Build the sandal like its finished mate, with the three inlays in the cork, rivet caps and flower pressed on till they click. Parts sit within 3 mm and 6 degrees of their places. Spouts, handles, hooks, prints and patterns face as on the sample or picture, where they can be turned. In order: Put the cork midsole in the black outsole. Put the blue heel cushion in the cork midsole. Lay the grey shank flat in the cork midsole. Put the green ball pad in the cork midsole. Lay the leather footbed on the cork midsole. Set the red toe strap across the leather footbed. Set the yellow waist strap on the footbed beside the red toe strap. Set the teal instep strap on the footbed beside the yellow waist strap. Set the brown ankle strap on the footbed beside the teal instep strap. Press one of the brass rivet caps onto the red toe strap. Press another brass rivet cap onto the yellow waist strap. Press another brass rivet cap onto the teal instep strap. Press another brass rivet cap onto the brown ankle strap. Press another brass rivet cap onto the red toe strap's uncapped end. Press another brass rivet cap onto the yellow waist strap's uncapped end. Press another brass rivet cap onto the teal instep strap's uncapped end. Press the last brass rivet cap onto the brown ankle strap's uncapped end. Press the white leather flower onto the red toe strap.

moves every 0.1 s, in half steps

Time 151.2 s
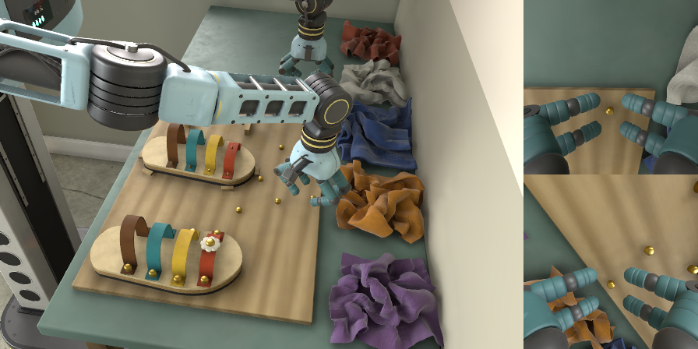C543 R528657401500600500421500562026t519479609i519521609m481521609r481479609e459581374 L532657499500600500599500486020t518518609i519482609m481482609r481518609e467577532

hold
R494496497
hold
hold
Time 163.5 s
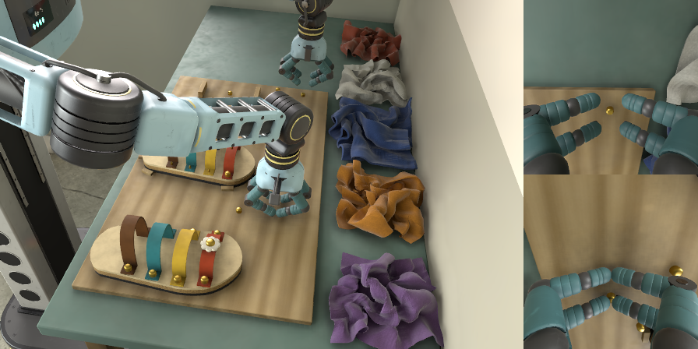C543 R513664397500600500401500514000t519494609i519508609m481509610r481491610e454580355 L532657499500600500599500486020t518518609i519482609m481482609r481518609e467578532

Rt500500499i500499499m500498499r500502499
Rt500500499i500499498m500498498r500502498
Rt500500498
R498498500i500498498m500497497r500503497
R492486501i500499499m500498498r500502498
R484466504e498476488
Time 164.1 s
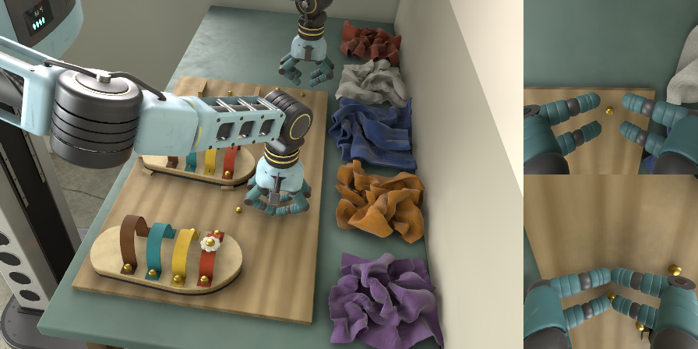C543 R512663397500600500401500514000t519493608i519507608m481509609r481491609e454580355 L532657499500600500599500486020t518518609i519482609m481482609r481518609e467578532

R465446513500502500500e495462476
R437432523500504500500t500501500m500498499
R406436535500504500500r500502499
R383452542500506500500
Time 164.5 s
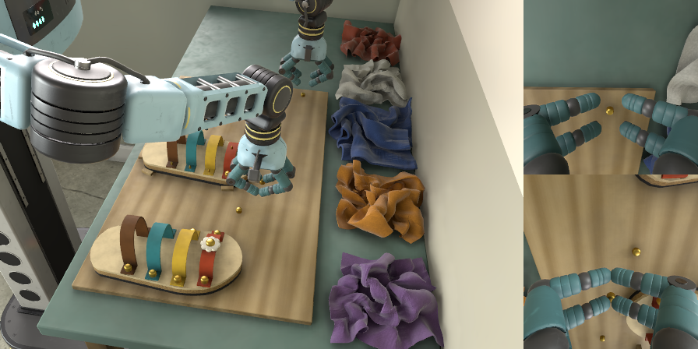C543 R502653402501600500401501516000t519493608i519507608m481508609r481491609e453573349 L532657499500600500599500486020t518518609i519482609m481482609r481518609e467578532

R375474546
R379494545500506502500
R393508541
R412516534
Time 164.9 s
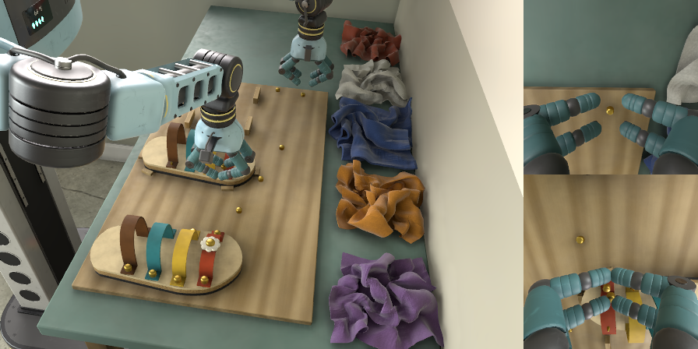C543 R484652409501600500402501519000t519493608i519507608m481508609r481492609e450570345 L532657499500600500599500486020t518518609i519482609m481482609r481518609e467578532

R437516523
R463510513
hold
hold
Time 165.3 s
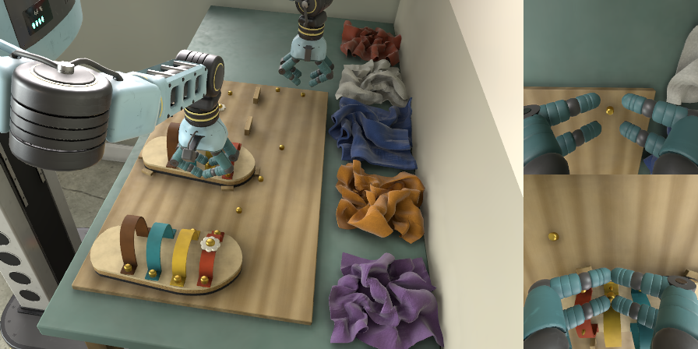C543 R478653411501600500402501519000t519493608i519507608m481508609r481492609e450571345 L532657499500600500599500486020t518518609i519482609m481482609r481518609e467578532

hold
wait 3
R498498498500502500500
hold
hold
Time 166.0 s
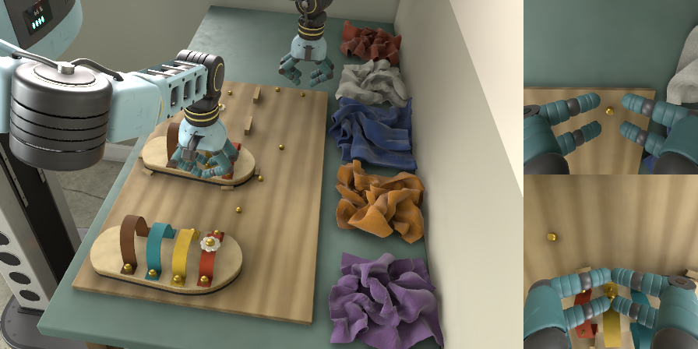C543 R478653411500600500402500520000t519493608i519507608m481508609r481492609e450571345 L532657499500600500599500486020t518518609i519482609m481482609r481518609e467578532

hold
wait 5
R498504498
R498508498
R498512498
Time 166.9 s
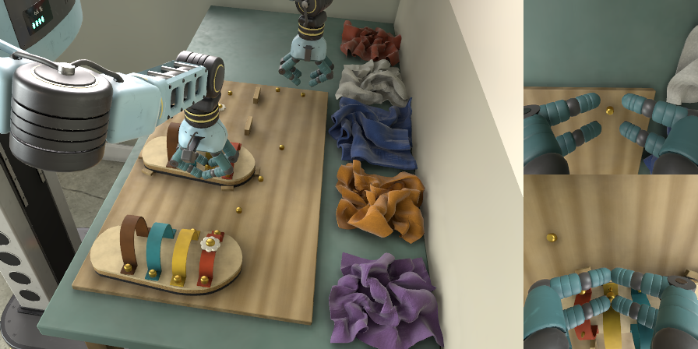C543 R478654411500600500402500520000t519493608i519507608m481508609r481492609e450572345 L532657499500600500599500486020t518518609i519482609m481482609r481518609e467578532

R498512498
R498512498
R498512498
R498516498e503502504
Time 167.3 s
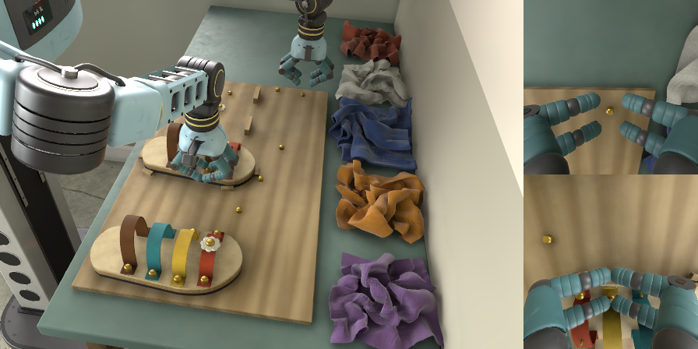C543 R478656411500600500402500520000t519493608i519507608m481508609r481492609e450573345 L532657499500600500599500486020t518518609i519482609m481482609r481518609e467578532

R498518500
R498522500
R498524498
R498528498
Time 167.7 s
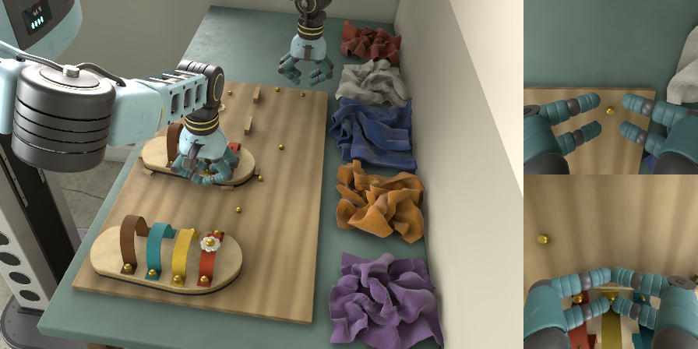C543 R478658411501600501402501520000t519493608i519507608m481509607r481491607e450573346 L532657499500600500599500486020t518518609i519482609m481482609r481518609e467578532

R497530496
R497530496r500503501
R497528496
R497528496
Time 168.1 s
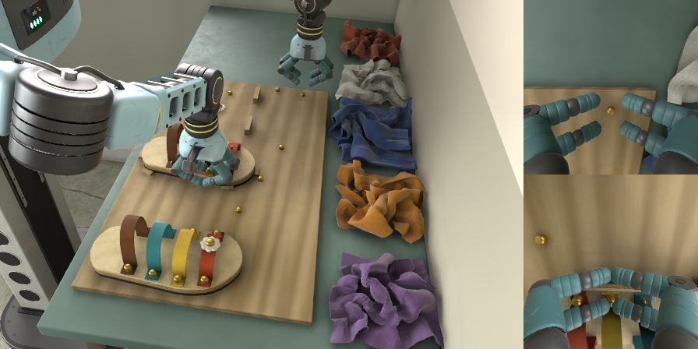C543 R478659411501600502402501520000t519493608i519507608m481509604r481491605e450574345 L532657499500600500599500486020t518518609i519482609m481482609r481518609e467578532

R497526496
R497514496
R497500496
R497488496
R497482496
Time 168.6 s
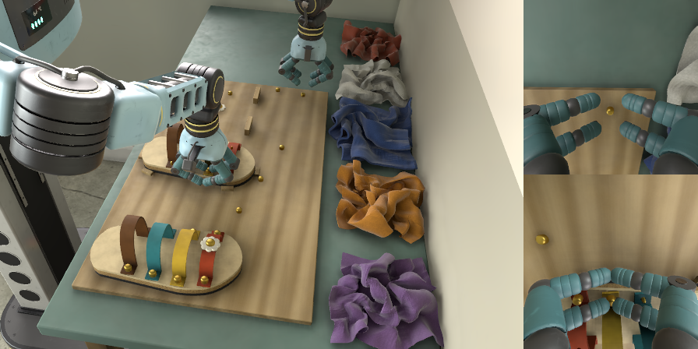C543 R478658411501600501402500520000t519493608i519507608m481510607r481491607e450574345 L532658499500600500599500486020t518518609i519482609m481482609r481518609e467578532

R497484496
R496488499
hold
Rm500497498
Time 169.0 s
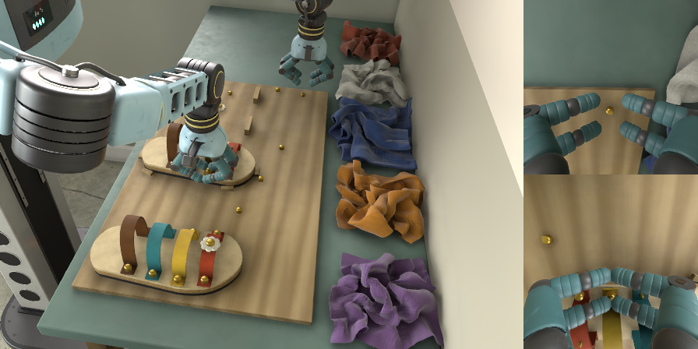C543 R478657411500600500402500520000t519493608i519507608m481508609r481493608e450572345 L532657499500600500599500486020t518518609i519482609m481482609r481518609e467578532

Ri500498499m500498499
Rr500501499
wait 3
R498500500
hold
hold
R498502498i500500499m500500499
Rt500495500i500504500m500504500r500496500
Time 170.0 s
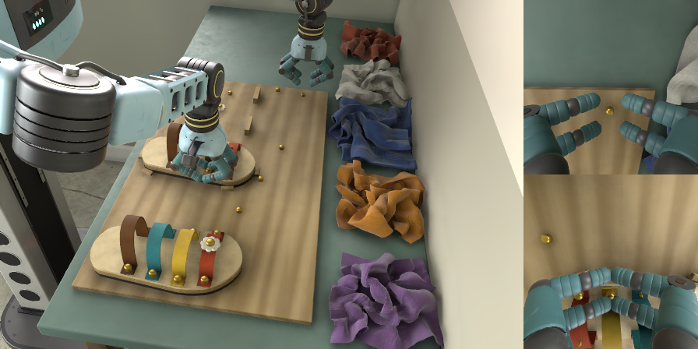C543 R478657411500600500402500520000t519493608i519507608m481507608r481493608e450572345 L532657499500600500599500486020t518518609i519482609m481482609r481518609e467578532

R498500498t500490501i500509501m500509501r500491501
R500496498t500489501i500510501m500510501r500489501
R507490489500498500500r500492501
R519484473t500497500
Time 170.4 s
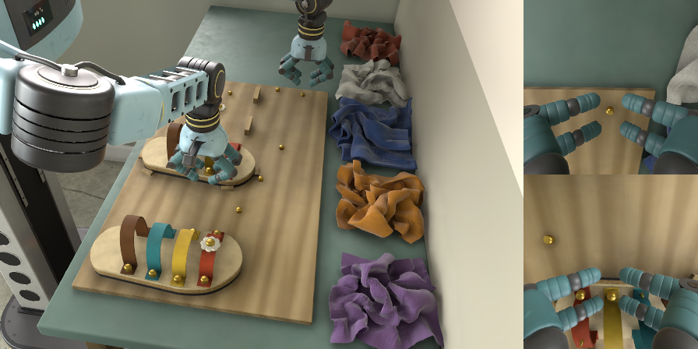C543 R478656410500600500402500519019t519482609i519517609m481517609r481483609e450572345 L532657499500600500599500486020t518518609i519482609m481482609r481518609e467578532

R537488448500496500500
R555496428500494500500
R561506419
R559510419500494500500
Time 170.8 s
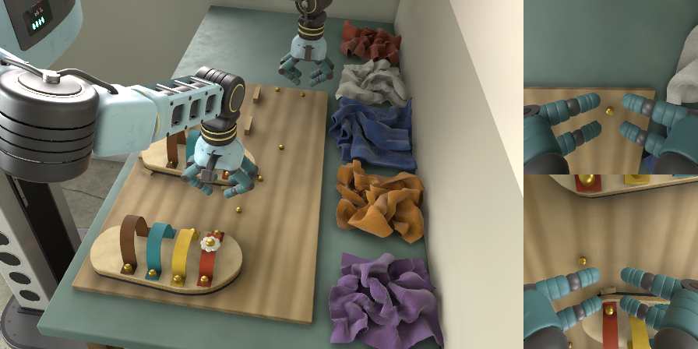C543 R487656399500600500401500517020t519482609i519518609m481518609r481482609e447572341 L532657499500600500599500486020t518518609i519482609m481482609r481518609e467578532

R551512430
R539510446500496498500
R524508466
R512504482
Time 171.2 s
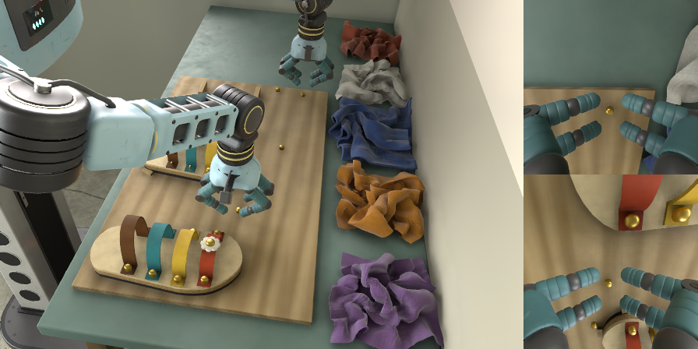C543 R493657391500600500401500515020t519482609i519518609m481518609r481482609e446573339 L532657499500600500599500486020t518518609i519482609m481482609r481518609e467578532

hold
hold
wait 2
R498508500
R498516500
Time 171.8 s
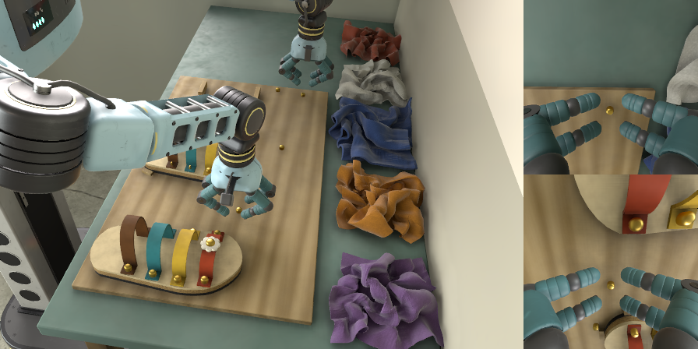C543 R494658391500600500401500515020t519482609i519518609m481518609r481482609e446573339 L532657499500600500599500486020t518518609i519482609m481482609r481518609e467578532

R498524500
R498526500
R498526498
R498522498
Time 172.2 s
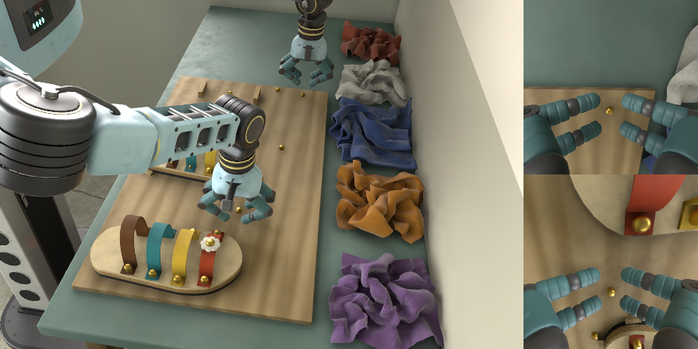C543 R494662391500600500401500515020t519482609i519518609m481518609r481482609e446575340 L532657499500600500599500486020t518518609i519482609m481482609r481518609e467578532

hold
hold
hold
hold
Rt500505500i500495500m500495500r500505500
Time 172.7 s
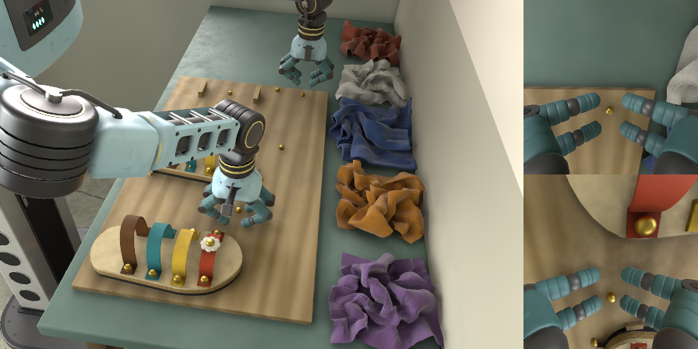C543 R494664391500600500401500515020t519482609i519518609m481518609r481482609e446576340 L532657499500600500599500486020t518518609i519482609m481482609r481518609e467578532

hold
Rt500505500i500495500m500495500r500505500
Rt500505500i500495500m500495500r500505500
Rt500505500i500495500m500495500r500505500
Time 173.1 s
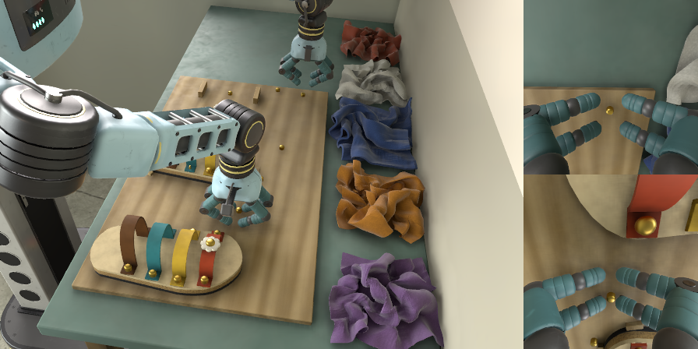C543 R494664391500600500401500515008t519488609i519512609m481512609r481488609e446576340 L532657499500600500599500486020t518518609i519482609m481482609r481518609e467578532

Rt500505500i500495500m500495500r500505500
Rt500505500i500495500m500495500r500505500
Rt500505500i500495500m500495500r500505500
Rt500501499i500499499m500499499r500501499
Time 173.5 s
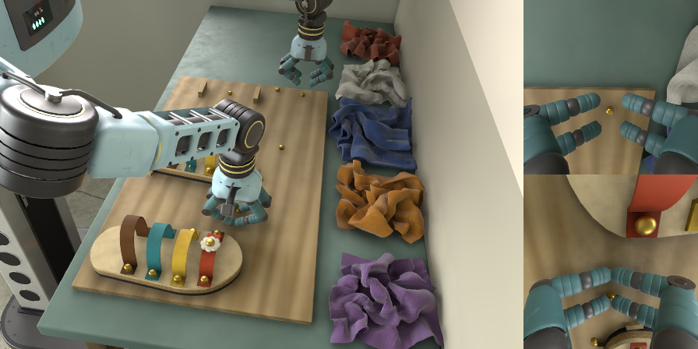C543 R494663391500600500401500515000t519494610i519507610m481508610r481492610e446576340 L532657499500600500599500486020t518518609i519482609m481482609r481518609e467578532

Rt500500498i500499497m500498497r500502497
Ri500499497m500498497r500502497
R498498500
R498492500i500499499e507492507
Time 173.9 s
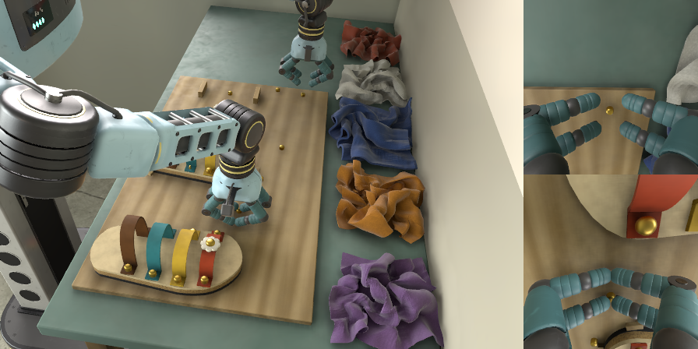C543 R494664391500600500401500515000t519493608i519507608m481508609r481491609e446576340 L532657499500600500599500486020t518518609i519482609m481482609r481518609e467578532

R492478503
R486462512
R462450532500502502500
R438446551500504502500
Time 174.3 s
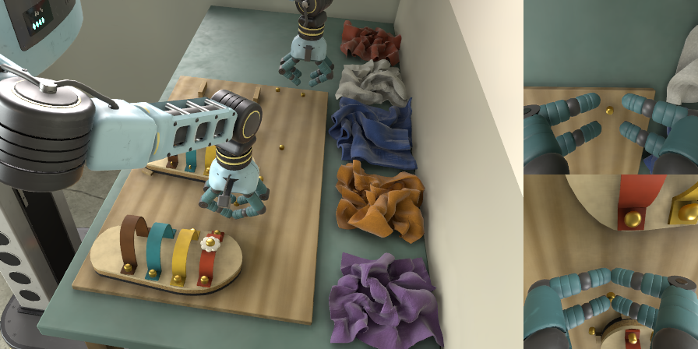C543 R492659393500600500401500515000t519493608i519507608m481508609r481491609e446572339 L532657499500600500599500486020t518518609i519482609m481482609r481518609e467578532

R419454568
R410468577500504500500
R410484577500504500500
R415496572500506500500
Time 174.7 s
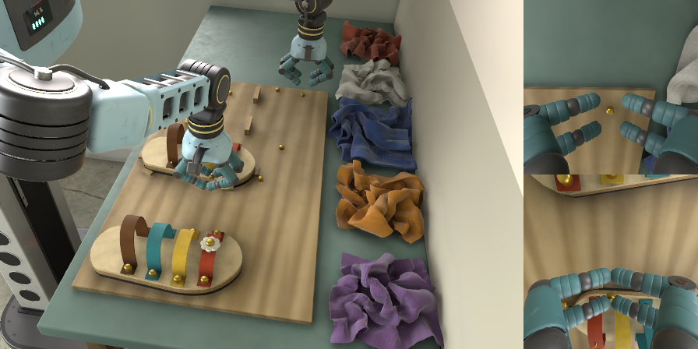C543 R479653404501600500401501517000t519493608i519507608m481508609r481491609e447570340 L532657499500600500599500486020t518518609i519482609m481482609r481518609e467578532

R430502560
R444504546500504502500
R464504529
hold
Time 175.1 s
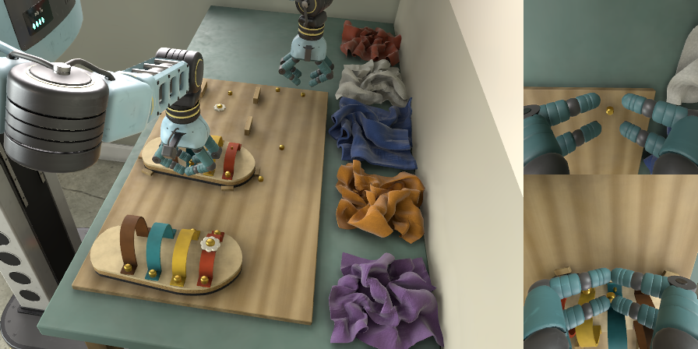C543 R469653413500600499402500519000t519493608i519507608m481508609r481491609e449571344 L532657499500600500599500486020t518518609i519482609m481482609r481518609e467578532

hold
hold
hold
R498504498
R498508498
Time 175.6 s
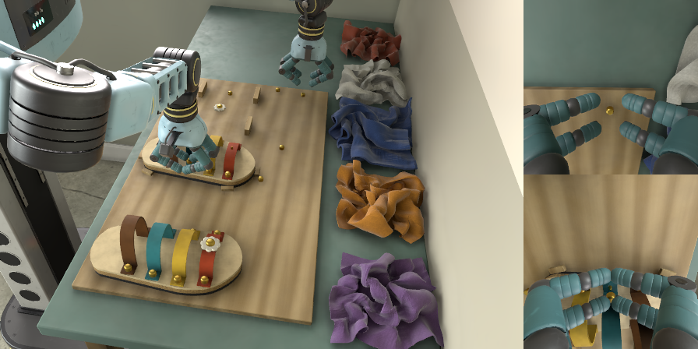C543 R468654413500600500402500519000t519493608i519507608m481508609r481491609e450572344 L532657499500600500599500486020t518518609i519482609m481482609r481518609e467578532

R497512496
R498512498
R498512498
R498512498
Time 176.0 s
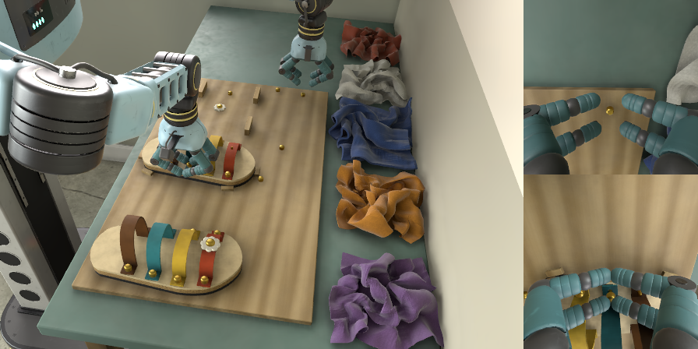C543 R468656413500600500402500519000t519493608i519507608m481508609r481491609e450573345 L532657499500600500599500486020t518518609i519482609m481482609r481518609e467578532

R498516498
R498518500e503504504
R498522500e503508506
R498526498e503508506
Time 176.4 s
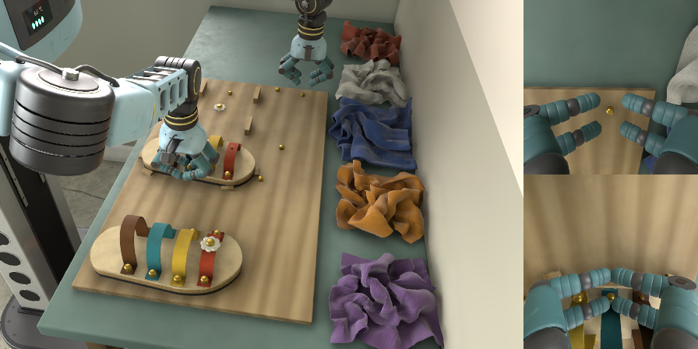C543 R468658413500600500402500520000t519493608i519507608m481508608r481491608e450573345 L532657499500600500599500486020t518518609i519482609m481482609r481518609e467578532

R498528498
R498528498
R498530498
R498530498
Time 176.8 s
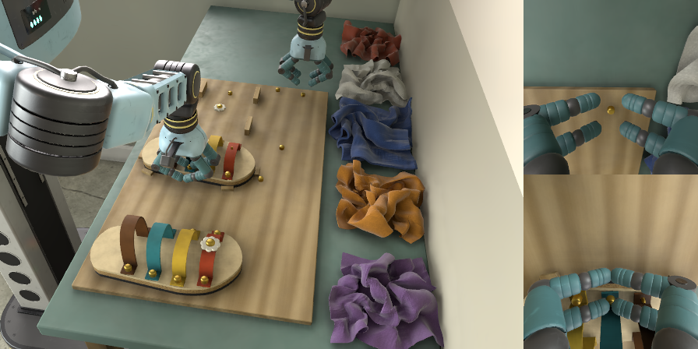C543 R468659413501600501402500519000t519493608i519507608m481509604r481491604e450574345 L532657499500600500599500486020t518518609i519482609m481482609r481518609e467578532

hold
hold
R498514498
R498500498
